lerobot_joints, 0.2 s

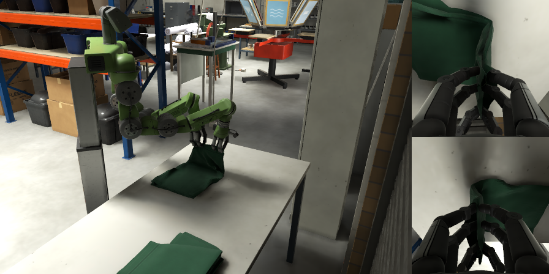R joints 0 -1 74 36 129 149 -101, 531 -157 919, -9 15 -98, -73 -69 -4, 0, tips 18 -11 143, 18 5 142, -18 7 144, -18 -8 144. L joints -37 -4 52 75 59 -148 -40, 451 -70 918, 14 -9 -99, 72 69 4, 0, tips 18 10 144, 18 -7 143, -18 -7 143, -18 9 144. Torso joints 702. Base. Camera -7 -1666 1702, 27 87 -41, 96 -29 1
{"right_j1.pos": 0.0, "right_j2.pos": -1.1, "right_j3.pos": 74.0, "right_j4.pos": 35.6, "right_j5.pos": 129.0, "right_j6.pos": 148.7, "right_j7.pos": -100.9, "right_grip.pos": 0, "right_thumb_x.pos": 18.0, "right_thumb_y.pos": -10.7, "right_thumb_z.pos": 143.5, "right_index_x.pos": 18.4, "right_index_y.pos": 4.6, "right_index_z.pos": 142.3, "right_middle_x.pos": -18.4, "right_middle_y.pos": 7.5, "right_middle_z.pos": 143.6, "right_ring_x.pos": -18.4, "right_ring_y.pos": -7.9, "right_ring_z.pos": 143.7, "left_j1.pos": -36.8, "left_j2.pos": -4.5, "left_j3.pos": 52.0, "left_j4.pos": 75.0, "left_j5.pos": 58.9, "left_j6.pos": -147.7, "left_j7.pos": -40.5, "left_grip.pos": 0, "left_thumb_x.pos": 18.0, "left_thumb_y.pos": 9.8, "left_thumb_z.pos": 144.2, "left_index_x.pos": 18.4, "left_index_y.pos": -6.6, "left_index_z.pos": 143.2, "left_middle_x.pos": -18.4, "left_middle_y.pos": -7.4, "left_middle_z.pos": 143.4, "left_ring_x.pos": -18.4, "left_ring_y.pos": 9.2, "left_ring_z.pos": 143.9, "t1.pos": 702.4, "forward.pos": 0.0, "left.pos": 0.0, "turn_left.pos": 0.0}

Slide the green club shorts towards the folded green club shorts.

{"right_j1.pos": -0.1, "right_j2.pos": -0.6, "right_j3.pos": 73.6, "right_j4.pos": 35.4, "right_j5.pos": 129.1, "right_j6.pos": 148.5, "right_j7.pos": -100.7, "right_grip.pos": 0, "right_thumb_x.pos": 18.3, "right_thumb_y.pos": 11.2, "right_thumb_z.pos": 131.5, "right_index_x.pos": 18.4, "right_index_y.pos": -24.9, "right_index_z.pos": 122.7, "right_middle_x.pos": -18.4, "right_middle_y.pos": -25.3, "right_middle_z.pos": 122.0, "right_ring_x.pos": -18.4, "right_ring_y.pos": 25.6, "right_ring_z.pos": 121.3, "left_j1.pos": -36.6, "left_j2.pos": -4.4, "left_j3.pos": 51.9, "left_j4.pos": 74.9, "left_j5.pos": 58.9, "left_j6.pos": -147.6, "left_j7.pos": -40.7, "left_grip.pos": 0, "left_thumb_x.pos": 18.0, "left_thumb_y.pos": -14.2, "left_thumb_z.pos": 130.1, "left_index_x.pos": 18.4, "left_index_y.pos": 25.8, "left_index_z.pos": 122.0, "left_middle_x.pos": -18.4, "left_middle_y.pos": 24.7, "left_middle_z.pos": 121.5, "left_ring_x.pos": -18.4, "left_ring_y.pos": -25.2, "left_ring_z.pos": 121.1, "t1.pos": 702.4, "forward.pos": -40.4, "left.pos": -37.3, "turn_left.pos": 0.0}
